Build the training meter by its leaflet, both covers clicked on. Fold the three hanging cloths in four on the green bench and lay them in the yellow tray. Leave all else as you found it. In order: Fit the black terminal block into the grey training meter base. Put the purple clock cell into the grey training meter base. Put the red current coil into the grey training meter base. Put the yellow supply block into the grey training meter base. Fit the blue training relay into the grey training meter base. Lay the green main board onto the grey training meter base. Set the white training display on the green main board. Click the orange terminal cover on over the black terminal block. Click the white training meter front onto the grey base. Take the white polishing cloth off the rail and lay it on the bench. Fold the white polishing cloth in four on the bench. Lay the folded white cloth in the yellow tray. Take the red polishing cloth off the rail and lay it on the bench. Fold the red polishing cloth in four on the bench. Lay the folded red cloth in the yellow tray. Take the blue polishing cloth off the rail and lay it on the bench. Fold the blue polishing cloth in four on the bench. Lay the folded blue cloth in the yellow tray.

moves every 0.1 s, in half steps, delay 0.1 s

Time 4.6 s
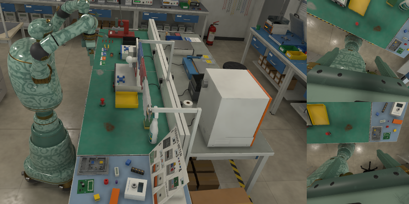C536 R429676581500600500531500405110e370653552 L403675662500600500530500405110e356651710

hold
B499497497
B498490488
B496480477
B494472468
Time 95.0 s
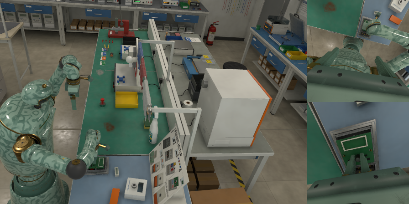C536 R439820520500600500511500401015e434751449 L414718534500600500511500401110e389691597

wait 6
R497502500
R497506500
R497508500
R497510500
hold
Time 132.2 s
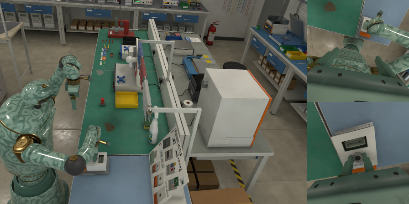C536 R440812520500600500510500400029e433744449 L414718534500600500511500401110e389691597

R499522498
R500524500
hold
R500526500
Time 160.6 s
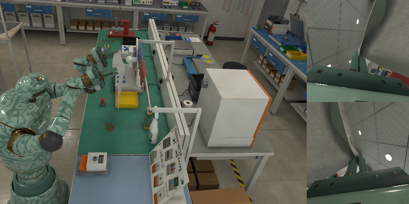C536 R474652516592462510462407496009e412702445 L468652570592462510538592504002e421734604

hold
hold
hold
hold
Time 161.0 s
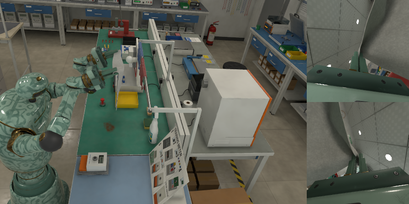C536 R474652516592462510462407496009e412702445 L468652570592462510538592504002e421734604

hold
hold
hold
hold
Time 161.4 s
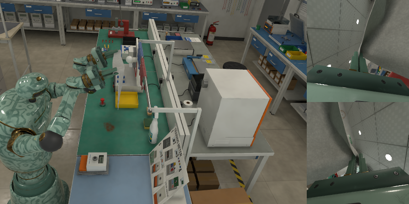C536 R474652516592462510462407496009e412702445 L468652570592462510538592504002e421734604

hold
hold
hold
hold
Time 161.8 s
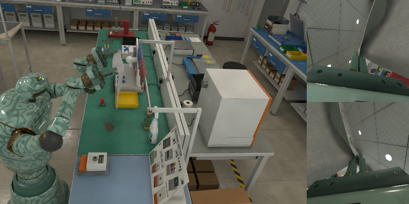C536 R474652516592462510462407496009e412702445 L468652570592462510538592504002e421734604

hold
hold
hold
hold
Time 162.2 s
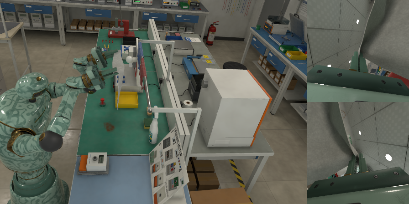C536 R474652516592462510462407496009e412702445 L468652570592462510538592504002e421734604

hold
hold
hold
hold
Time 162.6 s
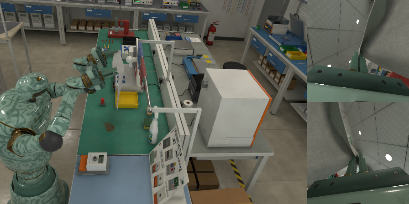C536 R474652516592462510462407496009e412702445 L468652570592462510538592504002e421734604

hold
hold
hold
R498518504501500504500 L498518504499500506500
R499540508500500510500 L499540508499500508500
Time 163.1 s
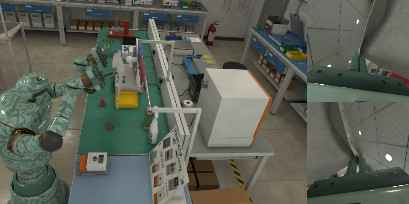C536 R474652516592462510463407496009e412702445 L468652570592462510538593504002e421735604

R500562514499500513500 L500562514499500513500
R502576516499500516500e506510498 L501576519497498517500
R503584518498500518500e507510500 L501584519498498518500
R502582516498500518500e508510501 L500584517498500518500
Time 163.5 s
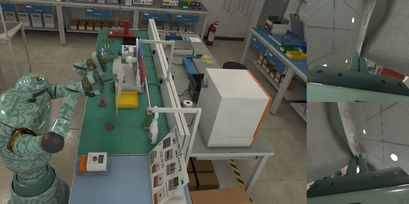C536 R474664519595470511470405496008e413704445 L468664572595470510530595504002e422743604

R500584517497500517500 L499584520498500518500
R500584517497500517500 L501584519497500520500
R501584519498500518500 L501584519497498520500
R501584519498500518500 L500582517498498518500
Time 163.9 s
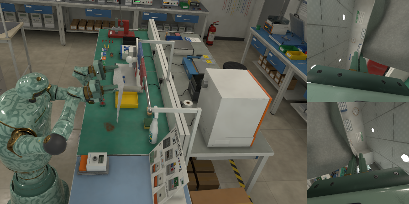C536 R474682522598482511482402498008e416707445 L468682576598483510517598502002e422756603

R499584520498500518500 L499584520498500518500
R501582522498500518500e513508515 L502582523498500518500
R503582525497500520500 L501582526498500518500
R502582528497500520500 L501582529497498520500e482554506
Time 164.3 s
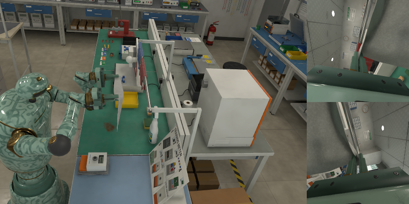C536 R475700526599495511495400499008e419710448 L469700581599495511505600501002e419769602

R502582530498500521500 L503580532496498522500
R502580533497502524500 L504578534497500524500
R504578537497502524500 L503578535497500524500
R503578539496500522500 L502578538499500523500
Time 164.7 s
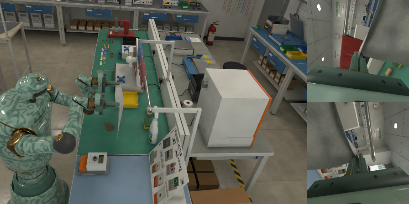C536 R475717533599511511511401501008e424713454 L469717587599511511490599499002e415780603

R502578538498498521500 L504578537498500521500
R504576537498500521500 L505578538496500522500
R504576537497500524500 L503576539497498524500
R503576539497500524500e515514541 L503576539497498524500
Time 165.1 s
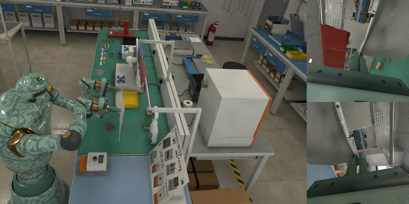C536 R477736542595528510528404503008e429718465 L471736596595528510472596497002e408792604

R501578539498500521500 L502576538499500523500
R499574537498500521500 L501574536498500521500
R502560530498498518500 L502560530498500518500
R502540520499498513500 L502542520499500513500
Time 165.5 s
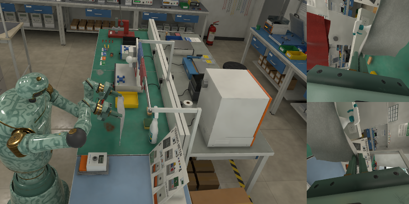C536 R477752550590543510543410504008e432722473 L471752604590543510457590495002e403798606

R499520508 L499520508
L497506502500500503500
hold
hold
